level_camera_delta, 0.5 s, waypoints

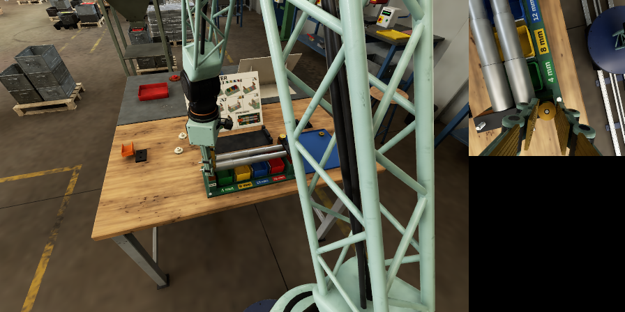R -91 588 528, 0 100 0, -12 0 -99, 29. Base. Head -15 45. Camera 738, 0 71 71, 100 0 0

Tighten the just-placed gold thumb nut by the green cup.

R500500500500593500492 B500501500 E500500
